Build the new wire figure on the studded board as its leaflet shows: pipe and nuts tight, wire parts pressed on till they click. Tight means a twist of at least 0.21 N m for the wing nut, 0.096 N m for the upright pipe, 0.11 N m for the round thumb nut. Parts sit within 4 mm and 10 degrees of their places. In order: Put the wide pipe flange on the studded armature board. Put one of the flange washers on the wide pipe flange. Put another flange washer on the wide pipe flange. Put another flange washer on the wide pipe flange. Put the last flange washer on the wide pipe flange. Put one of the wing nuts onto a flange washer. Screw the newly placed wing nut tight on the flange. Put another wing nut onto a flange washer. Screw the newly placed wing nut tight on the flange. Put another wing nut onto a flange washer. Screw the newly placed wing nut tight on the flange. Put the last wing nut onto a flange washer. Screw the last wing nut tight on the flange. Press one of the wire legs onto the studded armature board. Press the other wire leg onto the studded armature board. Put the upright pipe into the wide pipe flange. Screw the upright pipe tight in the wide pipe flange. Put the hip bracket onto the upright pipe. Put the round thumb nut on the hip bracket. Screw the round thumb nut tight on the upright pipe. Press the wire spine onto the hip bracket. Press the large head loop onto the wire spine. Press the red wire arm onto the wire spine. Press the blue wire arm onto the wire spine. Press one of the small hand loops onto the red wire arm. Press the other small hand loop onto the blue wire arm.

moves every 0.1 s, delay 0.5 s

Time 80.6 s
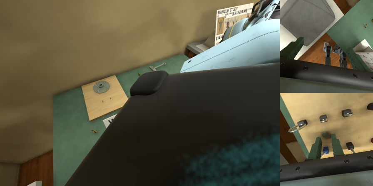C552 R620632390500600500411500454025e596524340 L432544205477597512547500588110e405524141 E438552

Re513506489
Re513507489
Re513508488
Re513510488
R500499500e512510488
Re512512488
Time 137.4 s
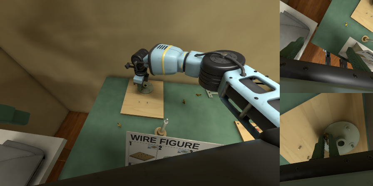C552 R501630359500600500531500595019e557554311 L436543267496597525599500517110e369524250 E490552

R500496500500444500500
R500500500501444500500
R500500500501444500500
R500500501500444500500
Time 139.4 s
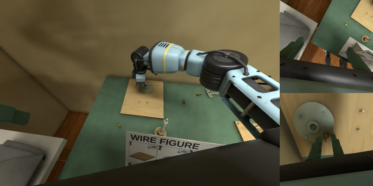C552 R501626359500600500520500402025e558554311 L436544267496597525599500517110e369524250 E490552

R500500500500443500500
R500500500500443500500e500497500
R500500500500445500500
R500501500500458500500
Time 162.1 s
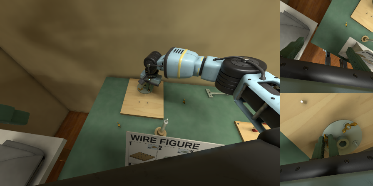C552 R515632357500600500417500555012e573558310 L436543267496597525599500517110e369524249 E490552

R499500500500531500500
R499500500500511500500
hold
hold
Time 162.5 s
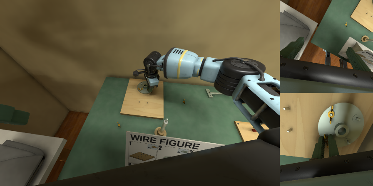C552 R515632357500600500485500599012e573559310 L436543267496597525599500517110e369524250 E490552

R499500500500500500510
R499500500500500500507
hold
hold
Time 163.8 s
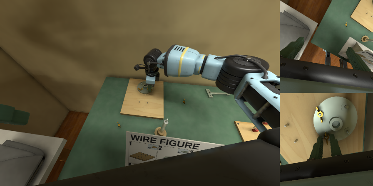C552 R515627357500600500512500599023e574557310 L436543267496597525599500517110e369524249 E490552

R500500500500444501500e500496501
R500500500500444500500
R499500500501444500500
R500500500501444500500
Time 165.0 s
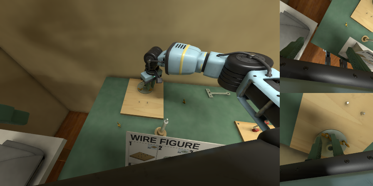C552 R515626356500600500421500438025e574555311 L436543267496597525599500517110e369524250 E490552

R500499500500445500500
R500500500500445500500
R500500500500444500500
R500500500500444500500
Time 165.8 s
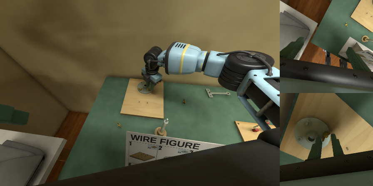C552 R515626356500600500571500430025e574554311 L436543267496597525599500517110e369524250 E490552

R500502500500461500500
R500503500500478500500
R500507500500490500500
R501509500500497500475
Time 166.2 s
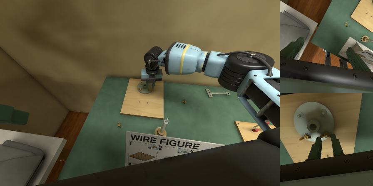C552 R515626356500600500600500508025e574554311 L436543267496597525599500517110e369524250 E490552

R500506500
hold
R500500500
R500500500500504500500
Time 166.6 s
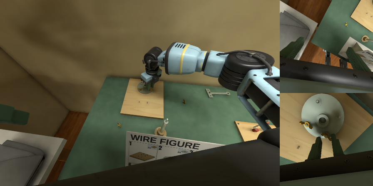C552 R515627356500600500578500562025e574554311 L436543267496597525599500517110e369524250 E490552

R500501500500524500500
R500501500500546500500
R500501500500555500500
R500501500500557500500
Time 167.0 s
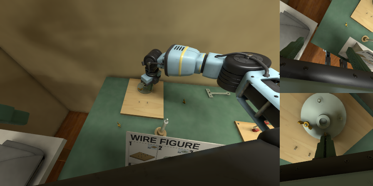C552 R515629356500600500576500565002e574555311 L436543267496597525599500517110e369524250 E490552

R500501500500557500500
R501501500500557500500
R501501500499557500500e498499501
R501501500499557500500
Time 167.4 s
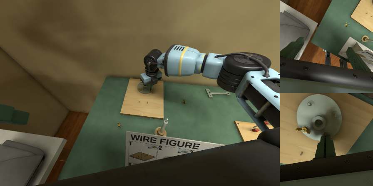C552 R515629356500600500594500533002e574555311 L436543267496597525599500517110e369524250 E490552

R501501500500557500500
R501501500500557500500
R501501500499557500500
R501501500499557500500
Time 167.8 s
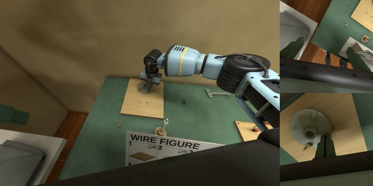C552 R515629356500600500581500441002e574556311 L436543267496597525599500517110e369524250 E490552

R501501500500557500500
R501501499500557500500
R501501499500557500500e501499500
R501501499499557500500
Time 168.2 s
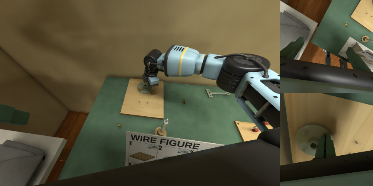C552 R515629357500600500517500401002e574556310 L436543267496597525599500517110e369524250 E490552

R501501499499557500500
R501501499499557500500
R501501499499557500500
R501501499499557499500
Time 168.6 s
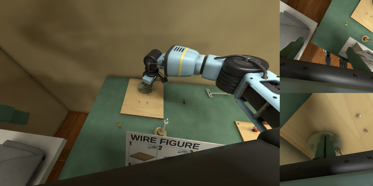C552 R515629357500600500436500423002e574557310 L436543267496597525599500517110e369524249 E490552

R500501499499557499500
R500501499499557500500e500499500
R500501499499557500500
R500501499499557500500
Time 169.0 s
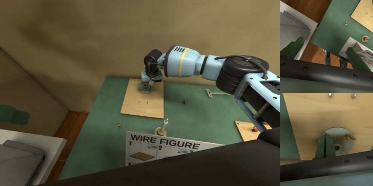C552 R515629357499600500400499500002e574557310 L436543267496597525599500517110e369524249 E490552

R500501499499557501500
R500501499500553501500
R500501500500533500500
hold
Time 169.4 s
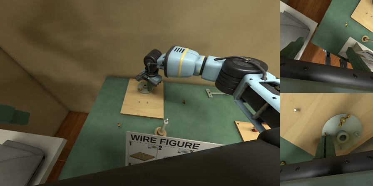C552 R515629357500600501435500576002e574558310 L436543267496597525599500517110e369524250 E490552

hold
hold
R500501500500500500517
hold
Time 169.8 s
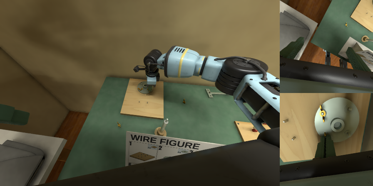C552 R515629357500600500514499599002e574559310 L436543267496597525599500517110e369524250 E490552

hold
hold
R500496500500487501506
R500490500500465501500
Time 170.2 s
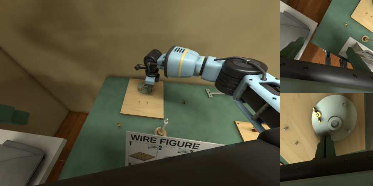C552 R515629357500600500524500597002e574559310 L436543267496597525599500517110e369524250 E490552

R500489500500450500500
R499495499500445500500
R499499500500444500500
R500500500500444500500e499495501
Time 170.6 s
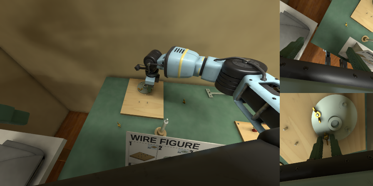C552 R515630356500600500521500598025e574559310 L436543267496597525599500517110e369524250 E490552

R500500500501444500500
R500500500501445500500
R500500500500444500500
R500500500500444500500
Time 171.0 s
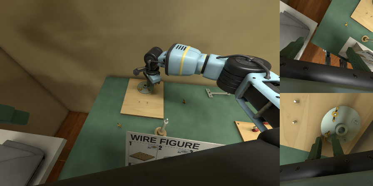C552 R515626356500600500449500586025e575557310 L436543267496597525599500517110e369524250 E490552

R500500500500444500500
R500500500500444500500
R500500500500445500500
R500500500500444500500
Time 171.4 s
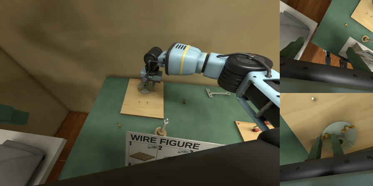C552 R515626356500600500402500519025e575556310 L436543267496597525599500517110e369524250 E490552

R500500500500444500500
R500500500500445501500e501496500
R500500500500445501500
R500500501500444500500
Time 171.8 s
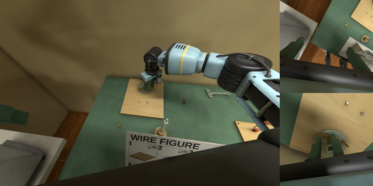C552 R515626356500600500421500438025e574556310 L436543267496597525599500517110e369524250 E490552

R500500500500444500500
R500500500501444500500
R500500500501445500500
R500500500500445500500
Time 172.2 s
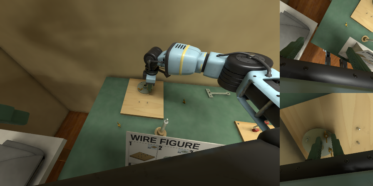C552 R515626356500600500494500400025e574555311 L436543267496597525599500517110e369524250 E490552

R500500500500444500500
R500500500500444500500
R500500500500444500500
R500500500500444500500
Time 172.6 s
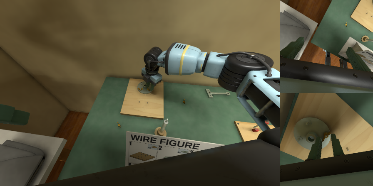C552 R515626356500600500572500430025e574555311 L436543267496597525599500517110e369524250 E490552

R500501500500453500500e498497501
R500502500500470500500
R500504500500485500500
R500508500500494500500
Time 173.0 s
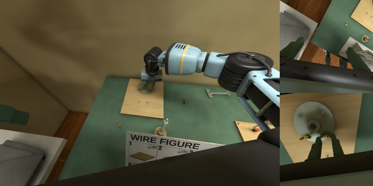C552 R515626356500600500600500508025e574555311 L436543267496597525599500517110e369524250 E490552

R500507500500499500475
hold
R500501500
hold
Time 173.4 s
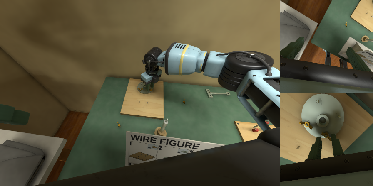C552 R515627356500600500578500562025e574554311 L436543267496597525599500517110e369524250 E490552

hold
hold
R500501500500513500500
R500501500500536500500
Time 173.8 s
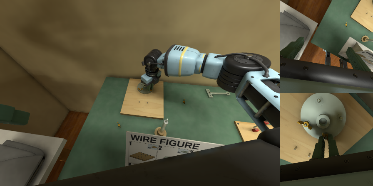C552 R515629356500600500576500564004e574555311 L436543267496597525599500517110e369524250 E490552

R500501500500551500500
R500501500500556500500
R500501500500557500500
R500501500500557500500
R501501500500557500500e501499500
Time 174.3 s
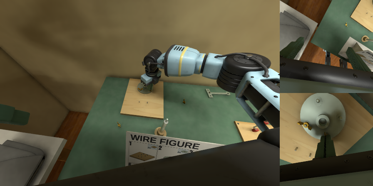C552 R515629356500600500581500558002e574556311 L436543267496597525599500517110e369524250 E490552

R501501500500557500500
R501501500499557500500
R501501500499557500500
R501501500500556500500
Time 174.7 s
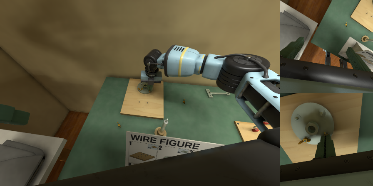C552 R515629356500600500598500480002e574556310 L436543267496597525599500517110e369524250 E490552

R501501500500557500500
R501501500500558500500
R501501499500557500500e501499500
R501501499499557500500
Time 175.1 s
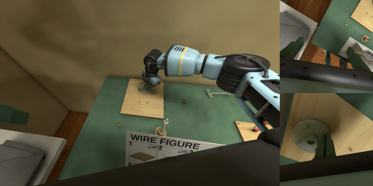C552 R515629356500600500547500412002e574556310 L436543267496597525599500517110e369524250 E490552

R501501499499557500500
R501501499500557500500
R501501499500557500500
R501501499499557500500
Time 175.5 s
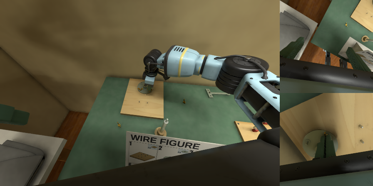C552 R515629357500600500464500407002e574557310 L436543267496597525599500517110e369524250 E490552

R500501499499557500500
R500501499499557500500
R500501499499557500500e500498500
R500501499499557500500
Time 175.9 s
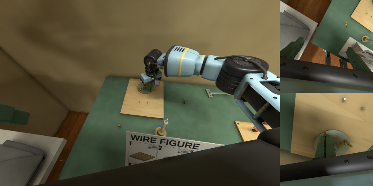C552 R515629357500600500405500468002e574558310 L436543267496597525599500517110e369524249 E490552

R500501499499557500500
R500501499499557500500
R500501499499557500500
R500501499499544501500
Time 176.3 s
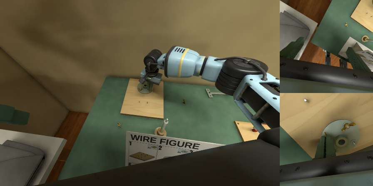C552 R515629357500600501414500552002e574559310 L436543267496597525599500517110e369524250 E490552

R500501500500520501500
R500501500500505500500
hold
hold
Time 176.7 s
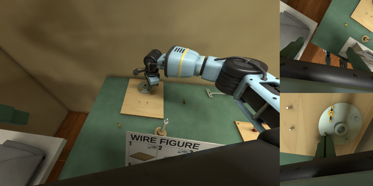C552 R515629357500600500484500599002e574559310 L436543267496597525599500517110e369524250 E490552

R500501500500499500517
hold
hold
hold
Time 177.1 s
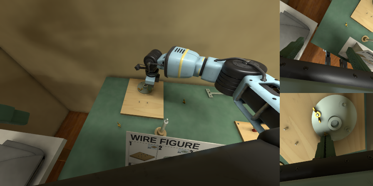C552 R515629357500600500524500597002e574559310 L436543267496597525599500517110e369524250 E490552

R499497500500487500506
R499491500500465500500
R500490500500450500500
R501494500500445500500
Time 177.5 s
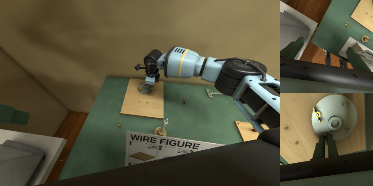C552 R515630356500600500524500597016e574560310 L436543267496597525599500517110e369524250 E490552

R500499500500444500500
R500500500500445500500
R500500500500444500500
R500500500500444501500e500496501
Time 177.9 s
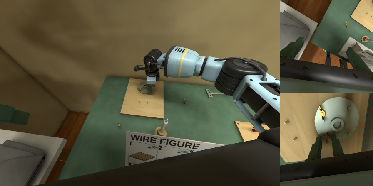C552 R515628356500600500499500600025e574559310 L436543267496597525599500517110e369524249 E490552

R500501500500444501500
R500500500501444500500
R500500500501444500500
R500500500500444500500
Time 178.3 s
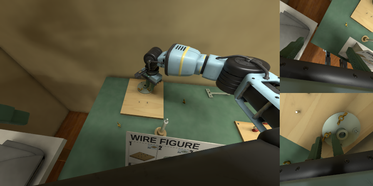C552 R515626356500600500425500566025e574557310 L436543267496597525599500517110e369524250 E490552

R500500500500444500500
R500500500500444500500
R500500500500445500500
R500500500500445500500
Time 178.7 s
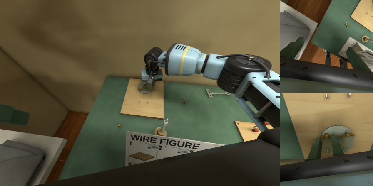C552 R515627356500600500401500487025e575556310 L436543267496597525599500517110e369524250 E490552

R500500500500445500500
R500500500500444500500e500496500
R500500500500444500500
R500500500500445501500
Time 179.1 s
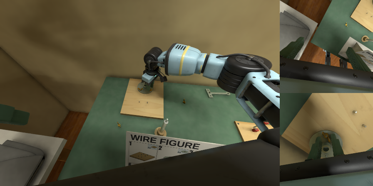C552 R515627356500600500445500416025e575556310 L436543267496597525599500517110e369524250 E490552

R500500500500444501500
R500500500500444500500
R500500500500444500500
R500500500500444500500
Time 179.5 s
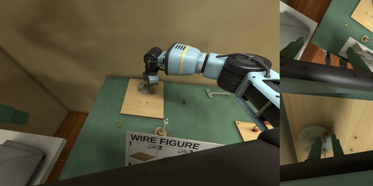C552 R515627356500600500526500404025e574556310 L436543267496597525599500517110e369524250 E490552

R500500500501445500500
R500500500501445500500
R500501500500454500500
R500502500500469500500e498497501
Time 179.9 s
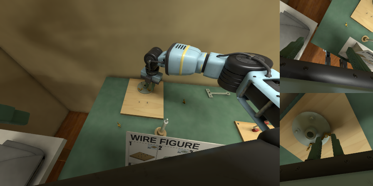C552 R515627356500600500594500466025e574555311 L436543267496597525599500517110e369524250 E490552

R500505500500484500500
R500506500500494500500
R500506500500499500475
hold
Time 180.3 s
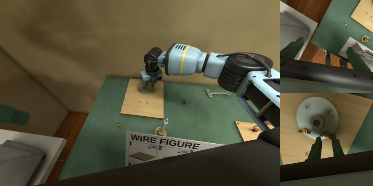C552 R515627356500600500592500539025e575555310 L436543267496597525599500517110e369524250 E490552

hold
hold
R500501500500513500500
R500502500499536500500
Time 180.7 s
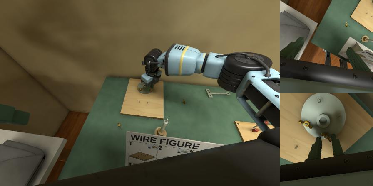C552 R515629356500600500576500565025e574555311 L436543267496597525599500517110e369524250 E490552

R500502500499551500500
R500502500500555500500
R500502500499557500500
R500502500499557500500
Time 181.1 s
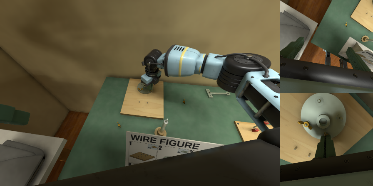C552 R515629356500600500576500564002e574556311 L436543267496597525599500517110e369524250 E490552

R501502500500550500500
R501502500500538500500
R501502500499529500500
R501502500499526500500
